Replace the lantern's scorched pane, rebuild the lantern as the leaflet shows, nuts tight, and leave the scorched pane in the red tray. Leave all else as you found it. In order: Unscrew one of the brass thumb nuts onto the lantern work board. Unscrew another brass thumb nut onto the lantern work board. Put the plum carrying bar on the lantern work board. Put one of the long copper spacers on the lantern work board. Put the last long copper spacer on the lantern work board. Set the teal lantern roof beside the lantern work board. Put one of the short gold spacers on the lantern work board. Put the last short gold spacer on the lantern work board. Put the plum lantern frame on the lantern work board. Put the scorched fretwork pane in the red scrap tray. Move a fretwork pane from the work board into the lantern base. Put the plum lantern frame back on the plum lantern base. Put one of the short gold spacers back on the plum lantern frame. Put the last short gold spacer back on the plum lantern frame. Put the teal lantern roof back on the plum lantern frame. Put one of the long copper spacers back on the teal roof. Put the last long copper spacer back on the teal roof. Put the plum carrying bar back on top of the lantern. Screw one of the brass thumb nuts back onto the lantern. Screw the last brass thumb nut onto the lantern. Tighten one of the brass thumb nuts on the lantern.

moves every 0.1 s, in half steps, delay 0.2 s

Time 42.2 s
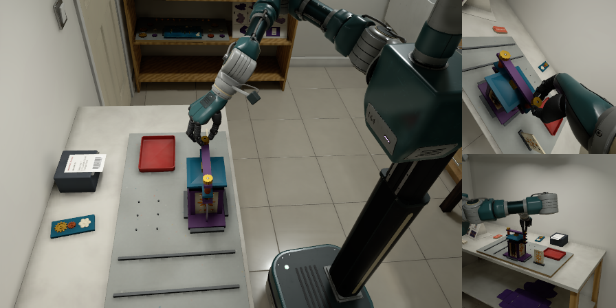C546 R493669429499600500423499436017t515531624i523563625m505564625r491541557l479540552e548598516

R502500498500434498500e496498498
R502500498500434500500
R502500498500432500500r500502499l500501500
R504500498500430500500
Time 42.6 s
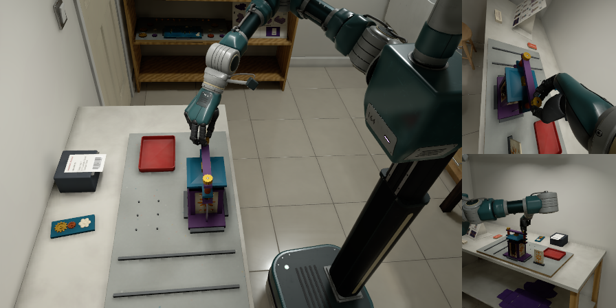C546 R493669429499600500459499409017t515531624i524562625m505563625r490541556l478541551e548598515

R504500498500416500500e463516469
R502498498500404500500
R502498498500392500500
R502498498500384500500e433514426
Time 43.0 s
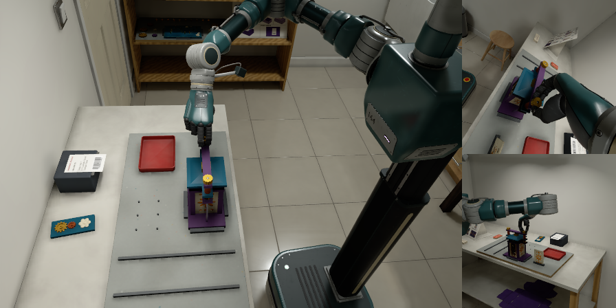C546 R493669430499600500514500401017t515531624i524562625m505563625r490543556l478542551e541601510

R502498498500380500500
R502498498502380502500e437506412
R502498498502380502500e443500407
R502498498502380502500
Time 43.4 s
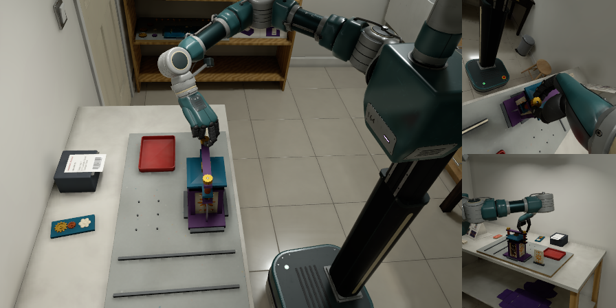C546 R493669430499600498582500442017t515530624i524562625m505563625r490543556l478542551e529604494

R502498498502380502500e462490419
R502498498502384502500
R502498498504418502500
R502498498504462502500
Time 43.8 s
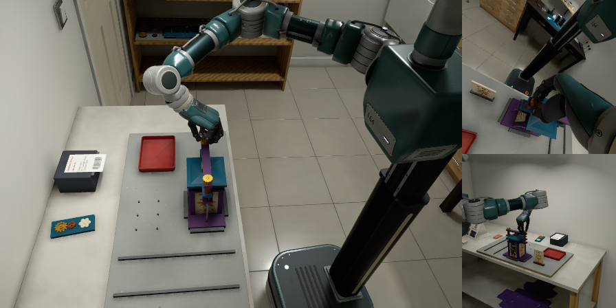C546 R493669429499600498598502521017t516530624i524562625m505563625r490543556l478542551e521602479

R502498498502490502500t499517494m501493497
hold
Rt498512496i499494498m501495498
R502498498502502502500t499507498i499497499m500497499
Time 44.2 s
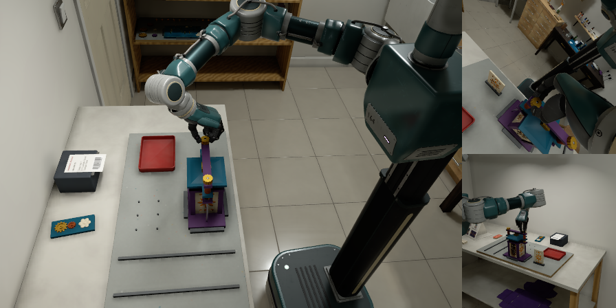C546 R493669429499600499593501537018t515530624i524562625m506563625r490543556l478542551e520602476

R502498498502508502500t500501500i500499500m499499500
R502498500500528500500t501499500i500501500m499500500
R504500500498560500500t501499500i500501500m500501500e511506529
R504500500498590500500t501498500i500502500m500502500
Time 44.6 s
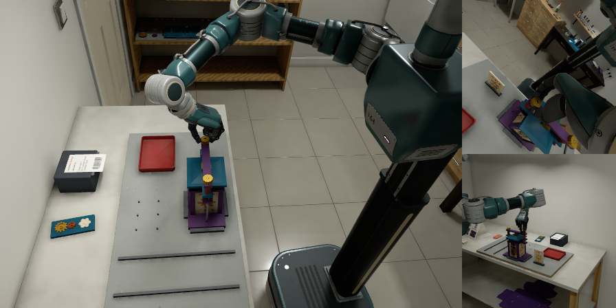C546 R493669429499600500595501530020t515529624i524564625m506565625r490543556l478542551e521602477

R502498500500608502500e528506564
R504498500500616500500
R504498500498620500500i500501500r500498502l500499502e548504586
R506500499498620500500
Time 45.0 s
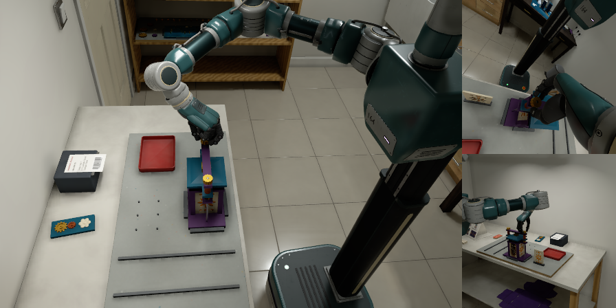C546 R493669429498600500592502462024t516527624i524566625m506566625r490543556l478542551e526603489

R504500500498620500500t499500500r500497503l500498503e565492586
R504500498498618502500i500501500m500501500r500499506l501498505
R504498498498616502500l501499503
R506498497498610502500r500500503l500500503e562474556
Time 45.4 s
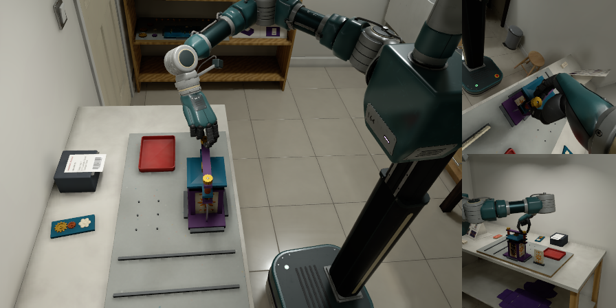C546 R493669430499600500534500406025t515527624i524566625m506567626r490540560l478540555e538602506

R504498498498592502500r500500502l500500502
R504498496500574502500r500500502
R504500496500566500500r500500502l501500502
R504500498500564500500r500500502
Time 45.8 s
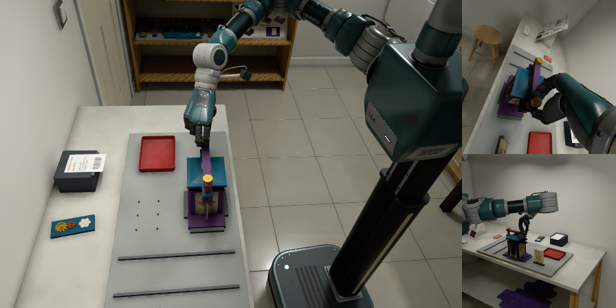C546 R493669430498600500469499405025t515527624i524567625m506567626r490540564l478539558e547597514

R504500498498564500500e513510511
R504498496498564502500e509532511
R502498498500566502500
R500496498500574500500
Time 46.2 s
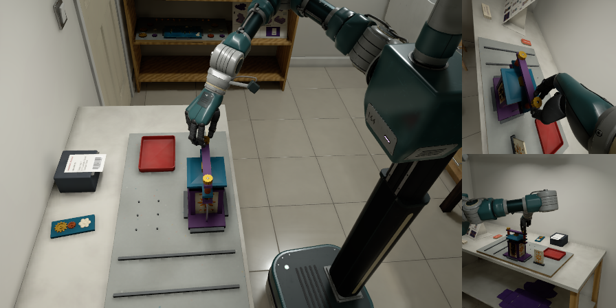C546 R493669429499600499431499427025t515527624i524567625m506567626r490540566l479540559e549598516

R500498496500584500500
R502500496500594502500l500499500
R502500496500606502500
R502498496500614500500
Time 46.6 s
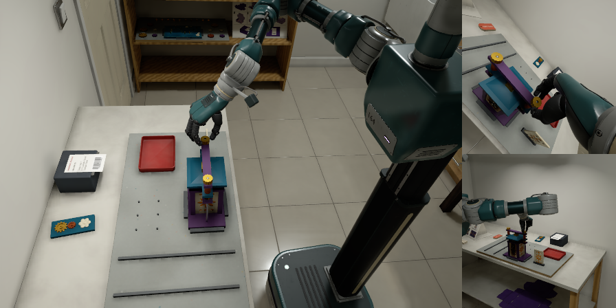C546 R493669429499600499403499475025t515527624i524567625m506567626r490540566l479539559e544600512

R502498496500618500500e423502411
R502500498500618500500t500503500i499496500m500496500
R502500500502614500500t500504500i499495500m500495500e441506411
R504500500502598498500t500504500i500495500m500494500e457498426
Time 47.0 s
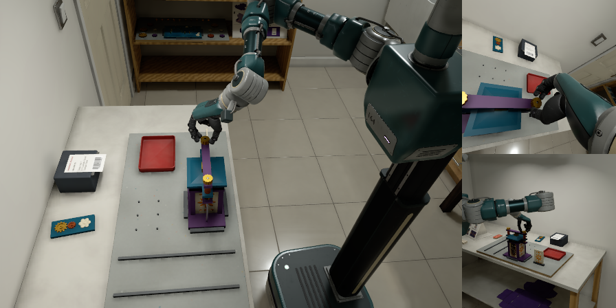C546 R493669429498600498415499552024t515527624i524566625m506567626r490540566l479539559e530602496

R504498498502564498500t501504499i500499499m500498499
R504498498502532498500t502511497i499497498m500496497r500501498l500501498e487486471
R504498498502512498500t503518495i499493498m500492496r500500497l501500497
Rt503517495i499492498r500500497l501501497
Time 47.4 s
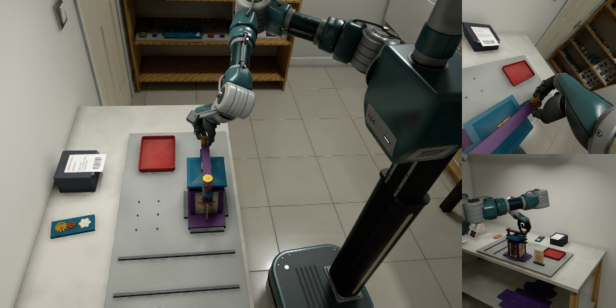C546 R493669429498600499449500586020t514529624i524563625m506564625r490540565l479539559e524601485

R502498500t503517495i499491498m500491497r500500497l501501497
R502498500500500500500m499490496r500500497
Rr500500497l500500498
R502498498500468500500t503518494r500500497l500500498
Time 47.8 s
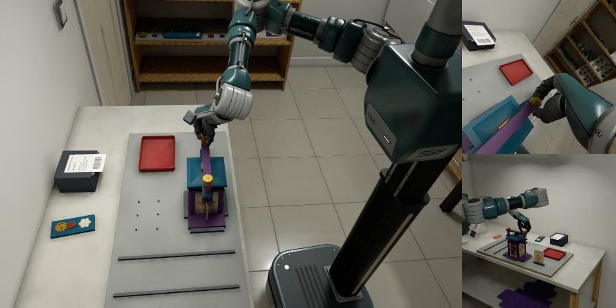C546 R493669429499600499451500587018t515530624i524562625m506564625r490540561l479540555e524600484

R502498500500424500500t502517495m500492497l500500498
R504498500500392500500t502515496i499493498r500501497l500501498e548486582
R504498500500384500500t501512497i499494498m500494498l500501498
R504500498500382500500t500515496i498493498m500494498e571496594
